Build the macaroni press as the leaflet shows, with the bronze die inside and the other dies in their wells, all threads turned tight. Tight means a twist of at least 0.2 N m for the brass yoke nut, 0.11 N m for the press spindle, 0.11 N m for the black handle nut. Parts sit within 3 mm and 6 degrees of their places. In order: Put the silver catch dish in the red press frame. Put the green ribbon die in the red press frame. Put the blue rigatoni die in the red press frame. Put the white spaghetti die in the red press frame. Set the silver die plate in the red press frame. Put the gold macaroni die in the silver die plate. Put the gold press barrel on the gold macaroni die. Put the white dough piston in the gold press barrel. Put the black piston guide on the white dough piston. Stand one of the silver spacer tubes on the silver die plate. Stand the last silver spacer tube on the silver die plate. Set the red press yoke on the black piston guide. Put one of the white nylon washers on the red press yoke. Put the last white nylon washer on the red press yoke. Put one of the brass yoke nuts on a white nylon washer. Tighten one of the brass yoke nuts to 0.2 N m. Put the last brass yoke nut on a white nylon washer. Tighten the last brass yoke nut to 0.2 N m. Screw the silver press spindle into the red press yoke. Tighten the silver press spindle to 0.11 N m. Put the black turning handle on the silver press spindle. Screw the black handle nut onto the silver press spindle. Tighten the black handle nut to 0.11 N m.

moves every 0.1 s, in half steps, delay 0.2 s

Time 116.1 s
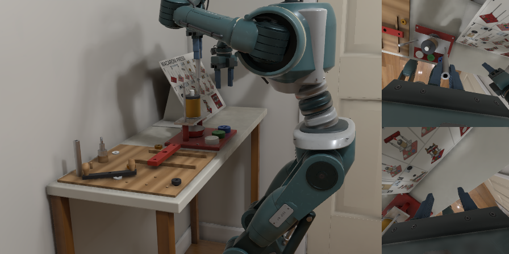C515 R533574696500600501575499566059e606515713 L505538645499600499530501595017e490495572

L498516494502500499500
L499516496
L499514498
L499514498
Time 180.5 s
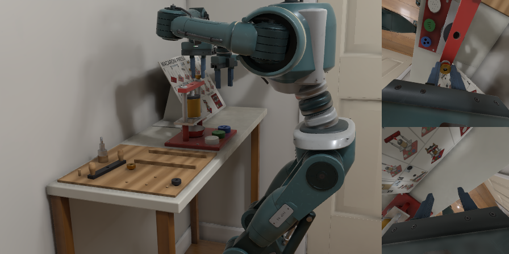C515 R533574696500600501575499566059e606515713 L505556645499600500410499543024e487504572

L502502499500610500500
L502502499500608500500
L502500499500608500500
L502500499500610500500
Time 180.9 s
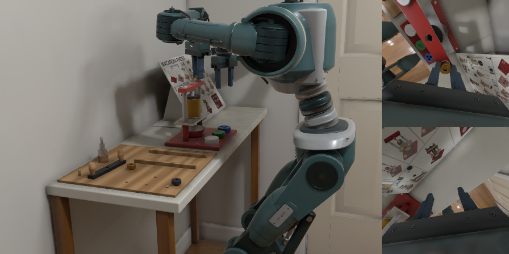C515 R533574696500600501575499566059e606515713 L505556645499600500471500596024e487506572

L502500499500608500500
L502502499500608500500
L502502499500610500500
L502502499500610500500
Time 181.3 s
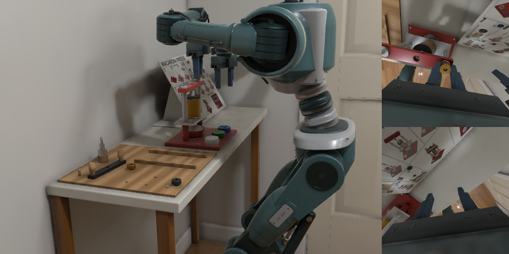C515 R533574696500600501575499566059e606515713 L505556645499600500552501585024e487508572

L502502499500608500500
L502502499500608500500
L502502499500602500500
L502502499500564500500
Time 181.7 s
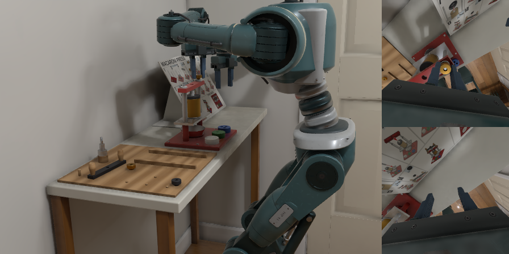C515 R533574696500600501575499566059e606515713 L505556645499600499598501519024e487509573

hold
hold
L502500499500500500500
L502500499500492500510
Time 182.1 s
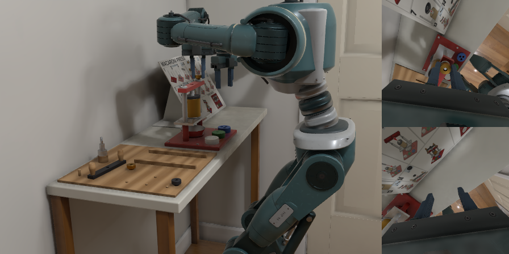C515 R533574696500600501575499566059e606515713 L505556645499600499600501491024e487509573

L502500499500454500500
L500500500500412500500
L498500501500394500500
L498500501500390500500
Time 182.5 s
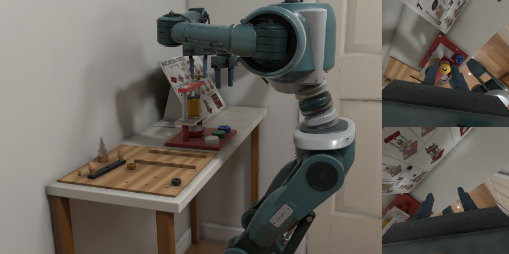C515 R533574696500600501575499566059e606515713 L506556645499600499597501525034e487508573

L500500500500392500500
L500500500500392500500
L500500500500390500500
L500500500500390500500
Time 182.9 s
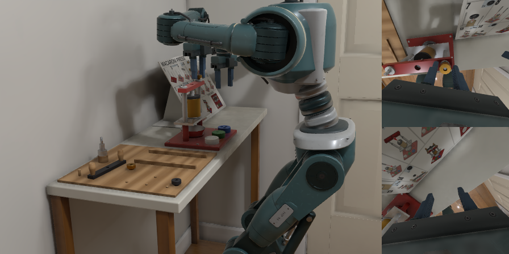C515 R533574696500600501575499566059e606515713 L505556645499600499547501588034e487507573

L500500500500390500500
L500500500500392500500
L500500500500394500500
L500500500500392500500
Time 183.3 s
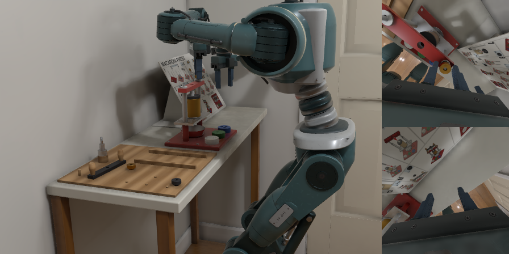C515 R533574696500600501575499566059e606515713 L505556645499600500465500594034e487506572

L500500500500392500500
L500500500500390500500
L500500500500390500500
L500500500500392500500
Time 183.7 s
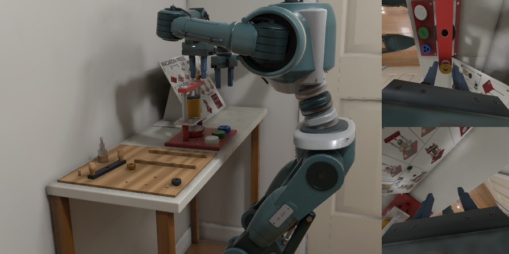C515 R533574696500600501575499566059e606515713 L505556645499600500407499537034e487504572

L500500500500392500500
L500500500500392500500e500498500
L500500500500392500500
L500500500500392500500
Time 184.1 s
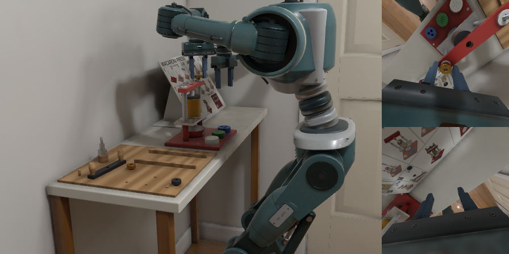C515 R533574696500600501575499566059e606515713 L505556645499600500410499456034e488502572

L500500500500390500500
L500500500500392500500
L500500500500392500500
L500500500500390500500
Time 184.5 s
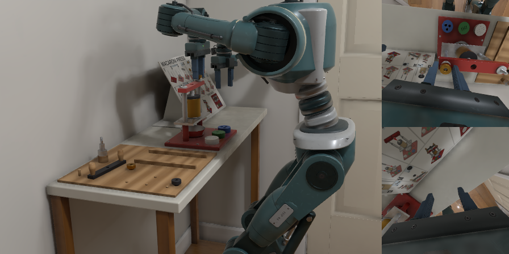C515 R533574696500600501575499566059e606515713 L505556645499600500471499404034e488500572

L500500500500392500500
L500500500500392500500
L500500500500390500500
L500500500500406500483
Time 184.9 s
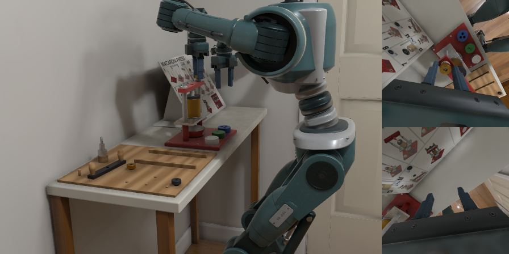C515 R533574696500600501575499566059e606515713 L505556645498600500552501414034e489497572

L500500500500486500500
L500500500500566500500
L500500500500602500500
L500500500500610500500
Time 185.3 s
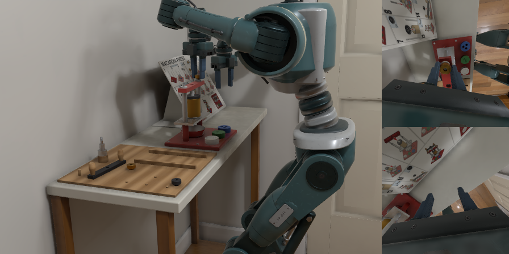C515 R533574696500600501575499566059e606515713 L505556645498600500564501423026e489497572

L500500500500608500500
L500500500500610500500
L500500500500610500500
L500500500500610500500
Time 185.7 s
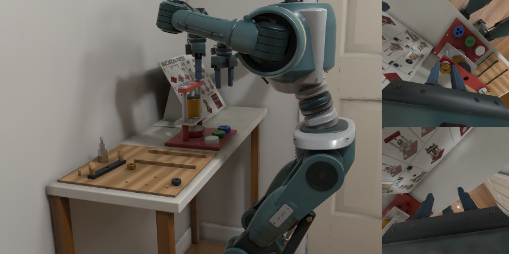C515 R533574696500600501575499566059e606515713 L505556645499600500486500401026e488500572

L500500500500608500500
L500500500500610500500
L500500500500608500500
L501500502500608500500
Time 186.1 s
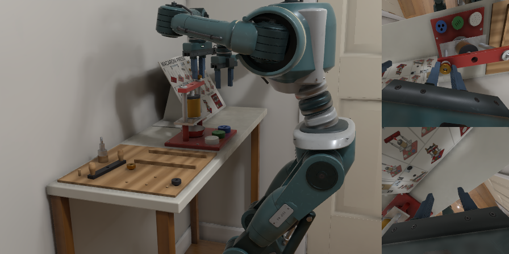C515 R533574696500600501575499566059e606515713 L505556645499600500417499444026e487502572

L501500502500608500500
L501500502501610502500
L501500502500610500500
L502500499500610500500
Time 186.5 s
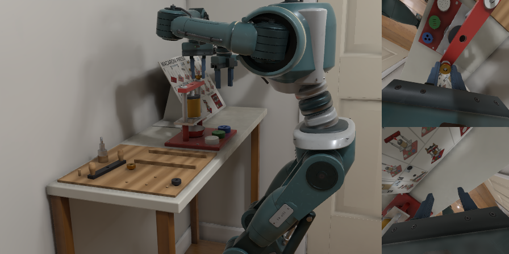C515 R533574696500600501575499566059e606515713 L505556645499600500403499523026e487504572

L502500499500608500500
L500500500500610500500
L500500500500610500500
L500500500500610500500
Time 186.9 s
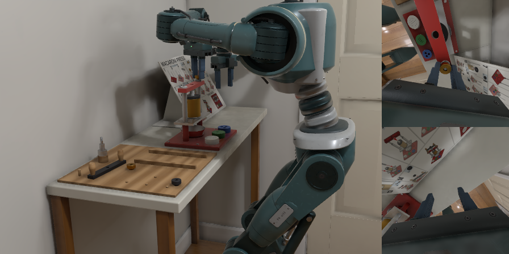C515 R533574696500600501575499566059e606515713 L505556645499600500452500588025e487506572

L500500500500610500500
L500500500500608500500
L500500500500610500500
L500500500500610500500
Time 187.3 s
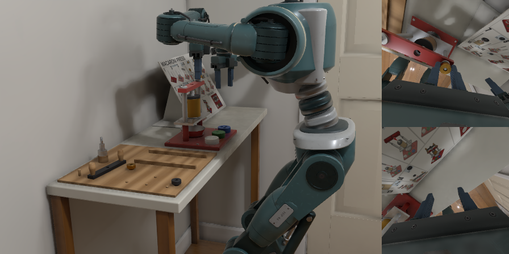C515 R533574696500600501575499566059e606515713 L505556645499600500533501594025e487507572

L500500500500608500500
L500500500500608500500
L500500500500608500500
L500500500500602500500
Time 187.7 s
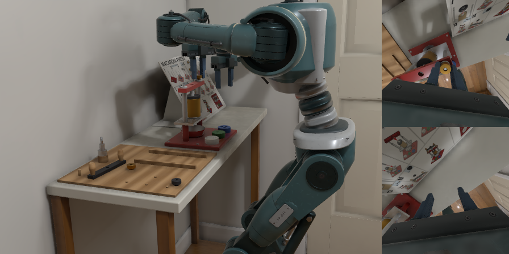C515 R533574696500600501575499566059e606515713 L505556645499600500592501539025e487509572

L500500500500562500500
L500500500500522500500
hold
hold
